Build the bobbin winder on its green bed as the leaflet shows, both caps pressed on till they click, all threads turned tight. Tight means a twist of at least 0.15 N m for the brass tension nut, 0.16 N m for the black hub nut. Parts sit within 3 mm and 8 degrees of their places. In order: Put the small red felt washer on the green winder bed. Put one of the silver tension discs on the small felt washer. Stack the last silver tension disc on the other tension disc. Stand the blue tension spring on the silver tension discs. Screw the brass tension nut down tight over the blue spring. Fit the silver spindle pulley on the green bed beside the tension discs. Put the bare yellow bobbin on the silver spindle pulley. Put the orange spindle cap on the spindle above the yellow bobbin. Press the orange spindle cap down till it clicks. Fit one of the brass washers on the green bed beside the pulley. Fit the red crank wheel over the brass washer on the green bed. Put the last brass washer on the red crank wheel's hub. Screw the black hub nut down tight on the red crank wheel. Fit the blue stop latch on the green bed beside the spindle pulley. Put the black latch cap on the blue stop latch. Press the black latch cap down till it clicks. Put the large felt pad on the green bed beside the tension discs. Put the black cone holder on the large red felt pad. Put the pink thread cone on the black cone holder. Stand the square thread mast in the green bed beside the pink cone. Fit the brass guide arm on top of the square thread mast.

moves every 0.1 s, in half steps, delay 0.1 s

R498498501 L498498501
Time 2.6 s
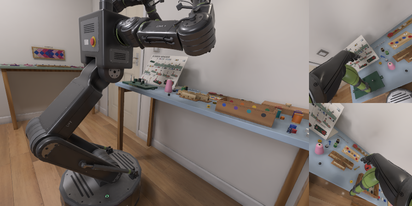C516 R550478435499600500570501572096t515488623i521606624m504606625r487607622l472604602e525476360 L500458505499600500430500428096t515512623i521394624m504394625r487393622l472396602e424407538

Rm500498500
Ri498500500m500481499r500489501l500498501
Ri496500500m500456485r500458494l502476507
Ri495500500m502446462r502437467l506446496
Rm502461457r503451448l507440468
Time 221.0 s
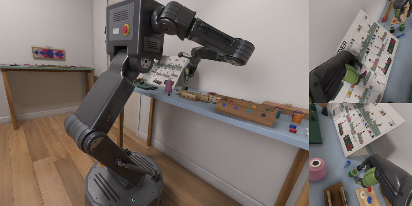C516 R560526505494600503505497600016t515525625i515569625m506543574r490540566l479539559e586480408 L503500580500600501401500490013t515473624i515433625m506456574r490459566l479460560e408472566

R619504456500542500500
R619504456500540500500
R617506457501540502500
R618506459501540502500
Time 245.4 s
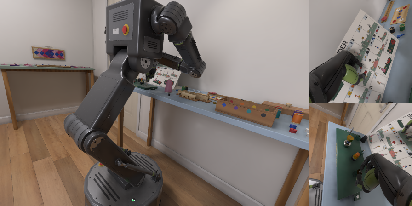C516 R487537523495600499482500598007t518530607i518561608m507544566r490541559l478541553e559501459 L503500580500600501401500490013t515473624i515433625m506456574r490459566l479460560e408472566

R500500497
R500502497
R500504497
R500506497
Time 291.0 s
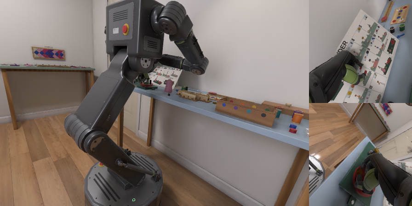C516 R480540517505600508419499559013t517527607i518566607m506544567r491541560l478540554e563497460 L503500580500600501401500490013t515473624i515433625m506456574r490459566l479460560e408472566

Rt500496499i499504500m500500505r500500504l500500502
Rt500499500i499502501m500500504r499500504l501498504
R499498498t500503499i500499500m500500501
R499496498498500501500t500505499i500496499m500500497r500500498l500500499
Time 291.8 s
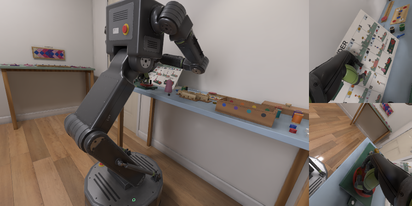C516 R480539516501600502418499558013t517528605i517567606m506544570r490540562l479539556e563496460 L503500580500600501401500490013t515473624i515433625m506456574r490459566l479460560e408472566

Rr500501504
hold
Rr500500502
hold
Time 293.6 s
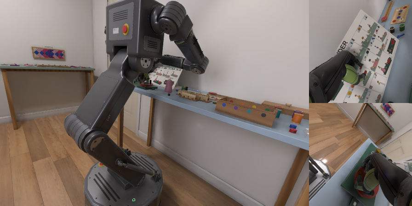C516 R479540516498600498417499556016t517526606i517569607m506544574r490540566l478539559e563496460 L503500580500600501401500490013t515473624i515433625m506456574r490459566l479460560e408472566

hold
Ri500499500
hold
Rt500505500i500495500
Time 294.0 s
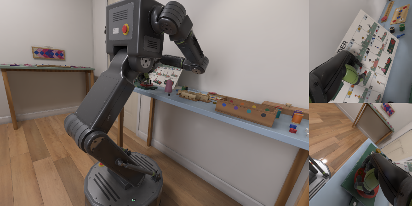C516 R479540516498600498417499556015t517526606i517568608m506544574r490540566l478539559e563496460 L503500580500600501401500490013t515473624i515433625m506456574r490459566l479460560e408472566

hold
Ri500495500
Ri500495500
R500500497t500501500i500495500
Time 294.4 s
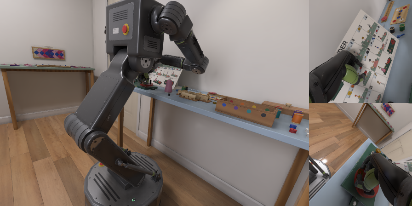C516 R479540516498600498417499556008t517530606i518563608m506544574r490540566l478539559e563496460 L503500580500600501401500490013t515473624i515433625m506456574r490459566l479460560e408472566

Rt500502500i500495500
Rt500499500i500499500
Rt501502499i501498499m500500497r500500497l500500498
Rl501500497
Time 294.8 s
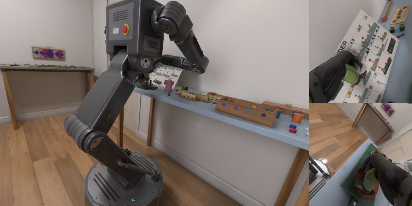C516 R479540516498600498417499556007t517530607i518560608m506544574r490540566l478539559e563496460 L503500580500600501401500490013t515473624i515433625m506456574r490459566l479460560e408472566

Rt501504499i501497499m500500497r500500497
Rt500503499m500500497r500500497l501501498
Rm500500497r500500497l500501498
Ri500496498m500500497
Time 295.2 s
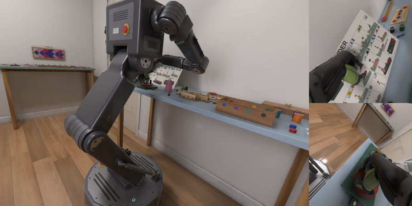C516 R479540516498600498417499556006t518531607i519561608m506544570r490540562l479540556e563496460 L503500580500600501401500490013t515473624i515433625m506456574r490459566l479460560e408472566

R500498497
R500494497m500500498r499501499l500500499
R499490498
R499484498
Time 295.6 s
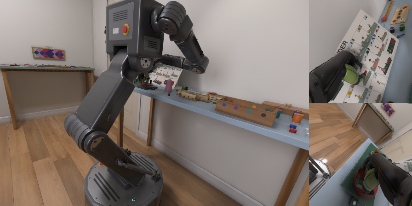C516 R479540516498600498417500556006t517531607i518561608m506544567r490540560l479540554e563495460 L503500580500600501401500490013t515473624i515433625m506456574r490459566l479460560e408472566

R499480498500498500500
R502472499500488500500
R503466500500478500500
R509468506500470500500
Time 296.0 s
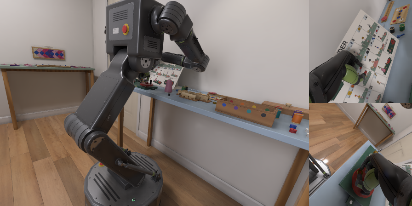C516 R480535516498600498414500551006t517531607i518561608m506544566r490541560l478540554e564493462 L503500580500600501401500490013t515473624i515433625m506456574r490459566l479460560e408472566

R515476514500466500500
R517486517500466500500
R519494516500466500500
R520498518501468502500
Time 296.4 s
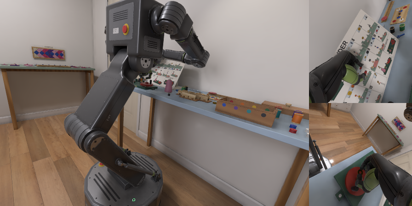C516 R483531519499600498404500528006t517531607i518561608m506544566r490541560l478540554e564487466 L503500580500600501401500490013t515473624i515433625m506456574r490459566l479460560e408472566

R519500516501470502500
R515504511500478500500
R509506506500486500500
R503506500
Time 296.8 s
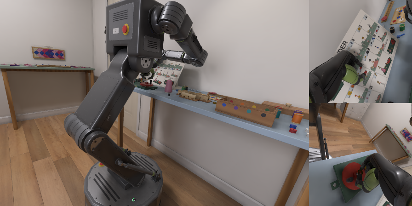C516 R486531522498600498401498510006t517531607i518561608m506544566r490541560l478540554e562486469 L503500580500600501401500490013t515473624i515433625m506456574r490459566l479460560e408472566

R500504497
R500502497502500499500
hold
hold
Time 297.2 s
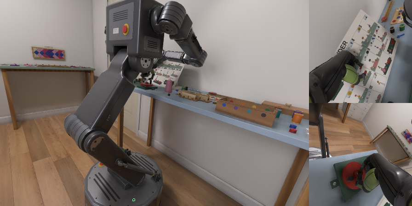C516 R486533523498600498400498507006t517531607i518561608m506544566r490541560l478540554e562486469 L503500580500600501401500490013t515473624i515433625m506456574r490459566l479460560e408472566

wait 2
R500500493
hold
R499502496
hold
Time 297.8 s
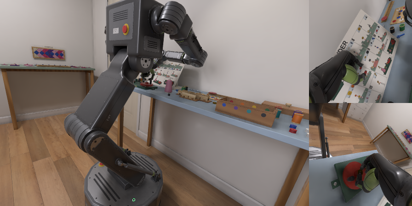C516 R486533522498600499400499507006t517531607i518561608m506544566r490541560l478540554e562487469 L503500580500600501401500490013t515473624i515433625m506456574r490459566l479460560e408472566

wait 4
R500500497
hold
hold
R500498497
hold
hold
hold
